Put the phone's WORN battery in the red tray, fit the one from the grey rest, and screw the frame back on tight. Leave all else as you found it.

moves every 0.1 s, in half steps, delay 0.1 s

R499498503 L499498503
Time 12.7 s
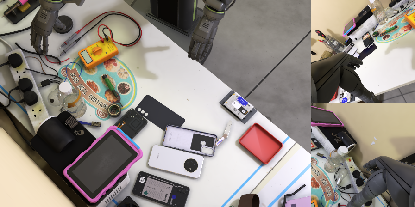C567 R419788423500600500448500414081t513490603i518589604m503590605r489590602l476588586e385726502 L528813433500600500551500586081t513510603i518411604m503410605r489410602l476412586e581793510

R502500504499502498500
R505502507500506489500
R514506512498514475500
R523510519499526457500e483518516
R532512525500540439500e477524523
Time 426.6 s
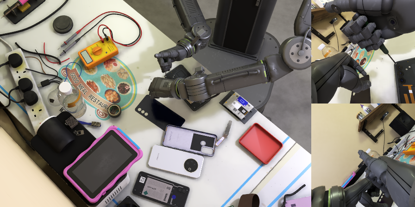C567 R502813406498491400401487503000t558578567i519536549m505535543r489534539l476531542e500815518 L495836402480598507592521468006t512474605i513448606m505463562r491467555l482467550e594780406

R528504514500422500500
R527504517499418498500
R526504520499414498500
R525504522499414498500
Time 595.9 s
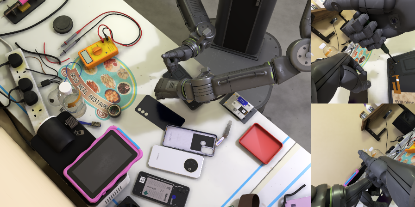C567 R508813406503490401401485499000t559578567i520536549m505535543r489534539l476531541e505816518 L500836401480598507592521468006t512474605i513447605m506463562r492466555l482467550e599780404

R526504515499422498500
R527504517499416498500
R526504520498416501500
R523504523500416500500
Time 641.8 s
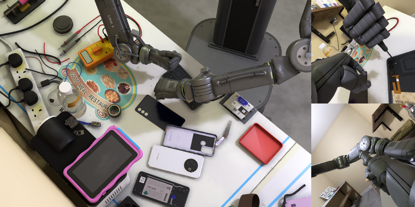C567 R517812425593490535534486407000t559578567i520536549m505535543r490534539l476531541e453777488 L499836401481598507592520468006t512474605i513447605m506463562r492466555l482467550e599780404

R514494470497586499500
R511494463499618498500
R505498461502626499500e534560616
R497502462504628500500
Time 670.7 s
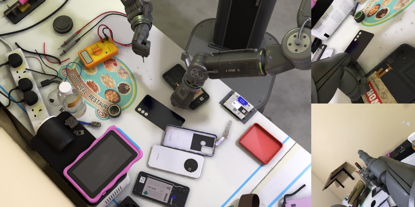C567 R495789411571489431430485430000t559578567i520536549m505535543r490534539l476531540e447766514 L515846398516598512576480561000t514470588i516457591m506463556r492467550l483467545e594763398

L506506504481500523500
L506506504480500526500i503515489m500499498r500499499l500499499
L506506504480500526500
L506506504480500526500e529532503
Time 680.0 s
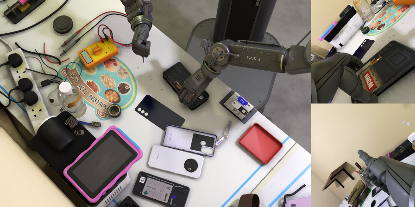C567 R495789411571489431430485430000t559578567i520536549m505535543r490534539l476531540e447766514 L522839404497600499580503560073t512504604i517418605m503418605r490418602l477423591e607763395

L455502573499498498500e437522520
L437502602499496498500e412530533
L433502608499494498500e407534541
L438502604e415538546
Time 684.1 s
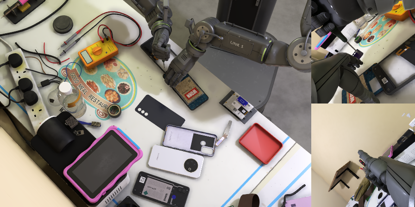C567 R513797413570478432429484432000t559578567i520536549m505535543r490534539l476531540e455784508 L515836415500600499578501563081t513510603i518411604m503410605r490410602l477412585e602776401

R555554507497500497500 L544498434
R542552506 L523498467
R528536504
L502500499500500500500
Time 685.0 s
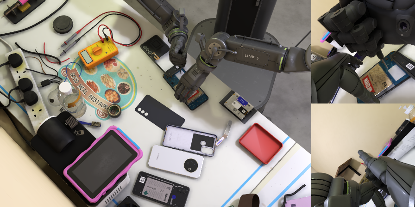C567 R522807414570476432428484432000t559578567i520536549m505535543r490534539l476531540e462792506 L520836406500600500578500562081t513510603i518411604m503410605r490410602l477412585e609774399

Li499500500m500513500r500507501l500502501
R503498501 Li497500500m501540488r500531497l501518506
Li496500500m501546471r501552476l504543499
Lm502534461r502545460l506551476
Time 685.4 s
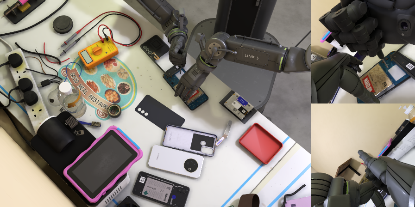C567 R522807414570476432428484432000t559578567i520536549m505535543r490534539l476531540e462792506 L520836406500600500578500562068t513511603i515411604m504449592r490445597l478434591e609774399

Li498500500m501514470r501522460l504533461
Lr500504477l502511469
Lr500500491l500500485
Lr500499497
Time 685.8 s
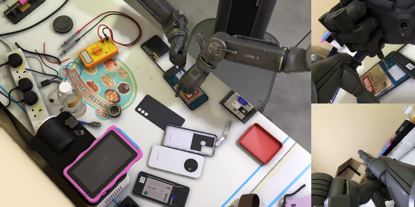C567 R522807414570476432428484432000t559578567i520536549m505535543r490534539l476531540e462792506 L520836406500600500578500562061t513510603i513411604m505463563r491467557l482468553e609774399

R501502502 L501500502500502500500t500495501i500505501
R501510502 L501504502500506500500t500491500i500510499l500500499
R501516502498500501500 L501506502t500491498
R502520504 L500510500500504500500t500494496i500506494
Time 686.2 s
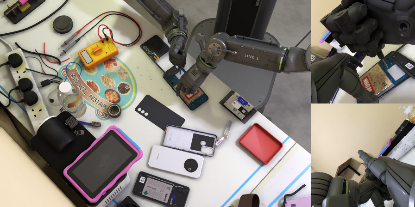C567 R522808414570476432428484432000t559578567i520536549m505535543r490534539l476531540e462793506 L520837406500600500580500561047t513502604i513421604m505463563r491466555l482468551e609774399

R500518504497500499500 L503510501t500495494i500504495
R502516504 L503512501t500490500i500509500m500500499r500500499l501500499
R501512502 L503512501t499499499i499500499m500500499r501500500l501500500
R503510501 L503512501t498501498m500500501
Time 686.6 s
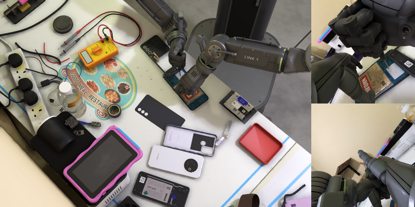C567 R521811414570475433428483432000t559578567i520536549m505535543r490534539l476531540e463794505 L520839406500600500580500560036t513494601i513428601m505463562r491466555l482468550e609775399

R503506501 L501510502t500503497i500497498m500500501
R503506501 L501510502t500501498
L501508502
R501504502 L503506501
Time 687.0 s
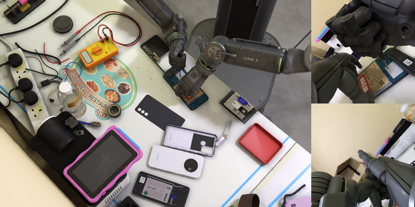C567 R521813414570475433428483432000t559578567i520536549m505535543r490534539l476531540e464795505 L520841406500600500580500560040t512497598i513425599m505463563r492466555l482468550e609776400

L503504501
hold
hold
hold
L500506500
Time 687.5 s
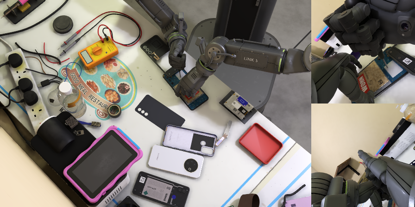C567 R521813414570475433428483432000t559578567i520536549m505535543r490534539l476531541e464795505 L520841406500600500580500560040t512497598i513425599m505463563r492466555l482468550e609777400

L502512499
L503514501
L501512502
L501508502
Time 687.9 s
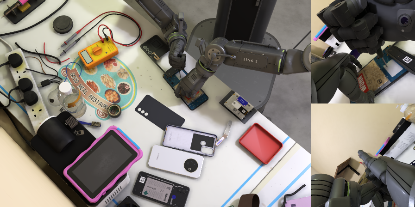C567 R521813414570475433428483432000t559578567i520536549m505535543r490534539l476531541e464795505 L520843406500600500580500560040t512497598i513425599m505463563r492466555l482468550e609778401

L501508502
hold
hold
L502508499t502501501
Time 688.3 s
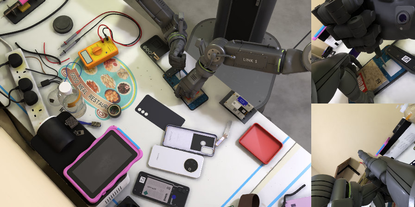C567 R521813414570475433428483432000t559578567i520536549m505535543r490534539l476531541e464795505 L520844406501600500580499560040t512497597i513424599m505463563r492466555l482468550e608778401

Lt501500500i500503497
L502510499i500505494
Lt501498500i500502500
L502512499t501494501i500503503m500500498r499500499l500499499
Lt501493501m500500497r499500497l500500498
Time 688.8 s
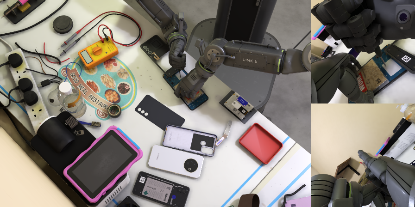C567 R521813414570475433428483432000t559578567i520536549m505535543r490534539l476531541e464795505 L520844406501600500580499560038t512496597i513428597m505463562r492466555l482467550e608778401

Lt501493499i500504500
Lm500500497r500500498l500500498
Lr500500498l501500498
Lm500500497r500500498
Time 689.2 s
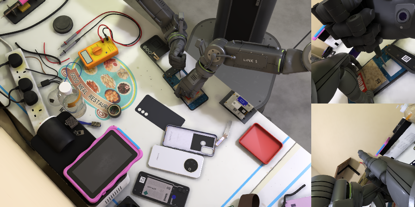C567 R522813414570475433428483432000t559578567i520536549m505535543r490534539l476531541e464795505 L520844406500600500580500560037t512496595i512428596m505463558r491466552l482467547e609778401

Li501504500l500499498
L502510499500500500500
hold
Lt501493500m500500499r500499499
Lm500500501r500499500
Lr500500501l500500501
Li500504500m500500502r500500502
Lm500500502l501500502
Lt501493500
Lr500500501
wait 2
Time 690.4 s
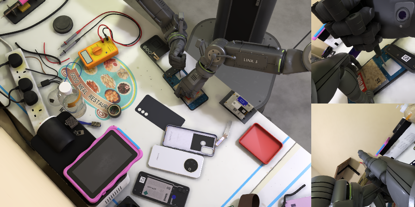C567 R521813414570475433428483432000t559578567i520536549m505535543r490534539l476531541e464795505 L520844406500600500580500560037t512496595i513429596m505463559r492466553l482466548e609778401

L502506499
R500504500 L502502499
L500500500
R502506499 L500498500
L500496500
R501506502 L500494500
L500494500t501492499i501505499
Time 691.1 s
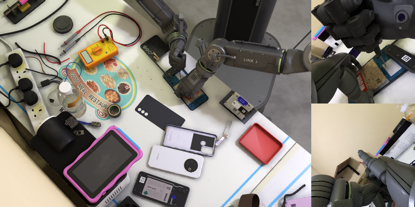C567 R522813414570476432428483432000t559578567i520536549m505535543r490534539l476531541e464795505 L520844406500600500580500560036t512494595i513430596m505463559r492466553l482466548e609778401

R501508502 L500494500i501505499
L500492500t501491499i501506499r500500499
Lt500490499i500507499l500500499
L500492500t500489499i500508499m500500499
Lt500495499i500504499
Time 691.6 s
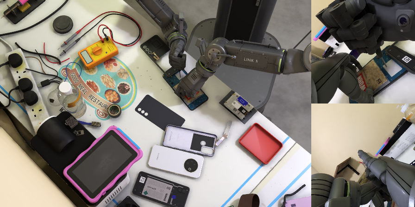C567 R522813414570476432429483432000t559578567i520536549m505535543r490534539l476531541e464795505 L520843406500600500580500560025t513487594i513435595m505463559r492466552l482466547e609778400

L503496501t500507498i500493497m500500504r500501504l500501503
L503496501t500504496i500495496m500500504r500501503
Lt500504497i500496497r500500502
Lr500500501
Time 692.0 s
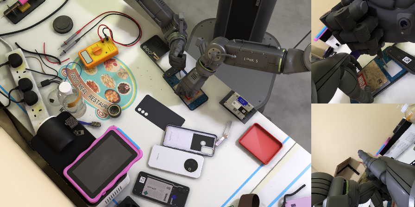C567 R522813414570476432429483432000t559578567i520536549m505535543r490534539l476531541e464795505 L520842406500600500580500560028t513489592i513432592m505463562r492467555l482467550e609778400

hold
hold
R500500500500500500500
hold
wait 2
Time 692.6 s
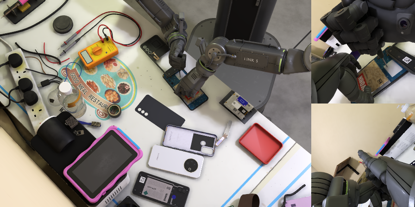C567 R521813414570477432429483432000t559578567i520536549m505535543r490534539l476531541e464795505 L520842406500600500580500560029t513489591i513432591m505463562r492467556l482467550e609778400

R503500503
hold
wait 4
L500494500t500503501i500497502
L500490500500502500500t500508508i500493508
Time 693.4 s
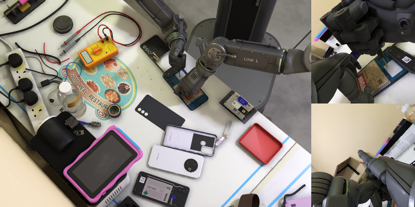C567 R522813414570477432429482432000t559578567i520536549m505535543r490534539l476531541e464795505 L520842406500600500580500560029t513490591i513432591m505463562r492467556l482467550e609777400

Li500493507
Li500496504
L503500501
L503502501
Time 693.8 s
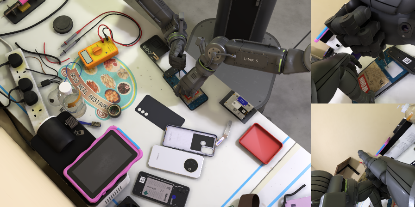C567 R522813414570477432429482432000t559578567i520536549m505535543r490534539l476531541e464795505 L519841406500600500581500559041t513497599i513424599m505463562r492467556l482467550e609777400

hold
L503502501
hold
hold
hold
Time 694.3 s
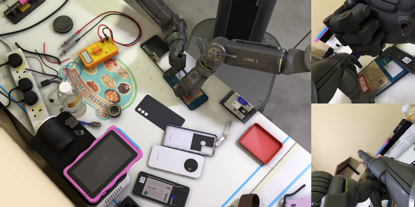C567 R522813414570477432429482432000t559578567i520536549m505535543r490534539l476531541e464795505 L520841406500600500581500559041t513497599i513424599m505463562r492467556l482467550e609777400

L500506500
L500512500
L501514502
L503512501
L503510501
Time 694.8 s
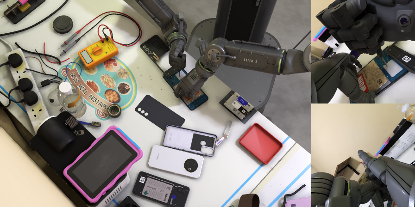C567 R522813414570477432429482432000t559578567i520536549m505535543r490534539l476531541e464795505 L519843406500600500581500559041t513497599i513424599m505463562r492467556l482467550e609778401

L502510499
L502510499
Lt500501500
hold
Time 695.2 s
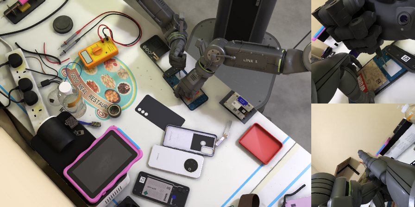C567 R522813414570477433429482432000t559578567i520536549m505535543r490534539l476531541e464795505 L519843406501600500581499559041t513497598i513424599m505463562r492467556l482467550e609778401

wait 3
Lt500499500i500503497
L503510501i500505494
L503512501i500504495
L502512499t500496500i500501502r500500499
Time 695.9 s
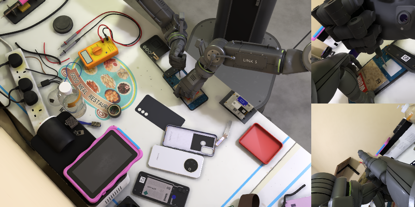C567 R522813414570477432429482432000t559578567i520536549m505535543r490534539l476531541e464795505 L519844406501600501581499559038t512497597i513429593m505463562r492467556l482467550e609778401

L502512499t500493500i500502504m500500498r500500498l500500498
Lm500500497r500500497l501500498
Lt500492499i500504499l501500498
Lm500500497r500500498l501500498
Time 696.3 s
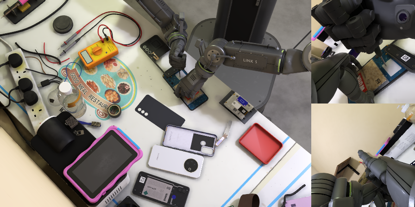C567 R522813414570477432429482432000t559578567i520536549m505535543r490534539l476531541e464795505 L519844406500600500581500559038t512496596i513429596m505463560r492467553l482467548e609779401

Lt501493500r500500498
L502510499m500500497l500500498
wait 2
Lm500500501r500499500l500499500
Lm500500502l500499501
Lm500500502r500499501
Lm500500502l500500501
Lr500500501
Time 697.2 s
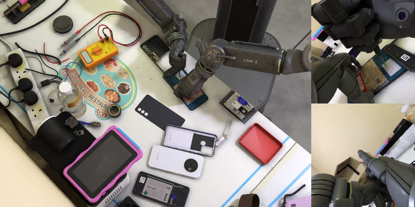C567 R522813414570477432429482432000t559578567i520536549m505535543r490534539l476531541e464795505 L519844406500600500581500559037t512496595i513429595m505463559r492466552l482466547e609779401

Ll500500501
hold
hold
R500502500 L502506499
R500504500 L502504499
R500506500 L502502499
R501508502 L502500499
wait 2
Lt500492499i500504499
Li500505499
Lt501491499i501506499
Lt501490499i501507499
Lt501489499i501508498m500500499l501500499
R500508500 L500498500i501509498r500500499
Lt500488499i501510498l500500499
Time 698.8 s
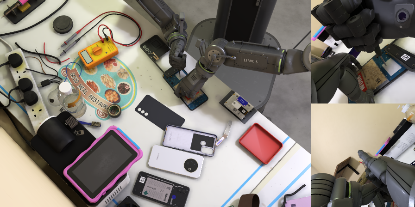C567 R522813414570478432429482432000t559578567i520536549m505535543r490534539l476531541e464795505 L520844406500600500581500559036t513495595i513430595m505463558r492466552l482466547e609779401

R500510500 L500496500t500487499i501511498
Lt500486499i501512498
Lt501485498m500500499
L500496500t501484498i501514497
hold
R499510503 Lt501483497i502515496r499499499l500500499
Lt501482497i502516496m500500499
hold
L500494500t501480497i502518495r500500499
R501512502
Lt501478496i502519494
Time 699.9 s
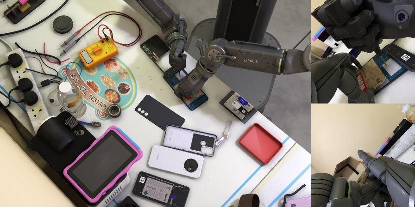C567 R522813414570478432429482432000t559577567i520536549m505535543r490534539l476531541e464795505 L520844406500600500581500559035t513494595i513430596m505463556r491465550l482466546e609779401

L500494500
Lt501477495i502521493m500500499l501499499
hold
Lt502475494i503523492r500499499
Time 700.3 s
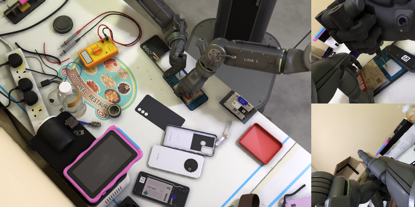C567 R522813414570479432429482432000t559577567i520536549m505535543r490534539l476531541e464795505 L520843406500600500581500559035t513494595i513429595m505463556r491465550l482466545e609778401

hold
Lt502473494i504524492m500499499
hold
L499500498t502472493i503526491r500500499
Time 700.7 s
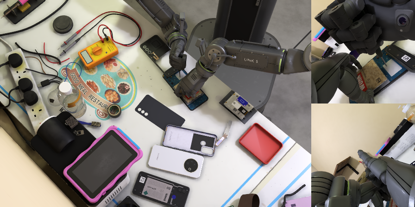C567 R522813414570479432429482432000t559577567i520536549m505535543r490534539l476531541e464795505 L520843406500600500581500559035t513494595i514429596m505463555r492464549l482465545e609778401

hold
Lt502471492i502527489m500500499l500500499
Lt502470492
Lt502469491i504528488
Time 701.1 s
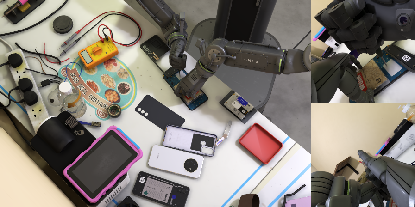C567 R522813414570479432429482432000t559577567i520536549m505535543r490534539l476531541e464795505 L520843406500600500581500559036t513494595i512430595m505462554r492465548l482465544e609778401

hold
Lt502467490i505529488r500499499
hold
L499498498t502466489i506530487m500500499
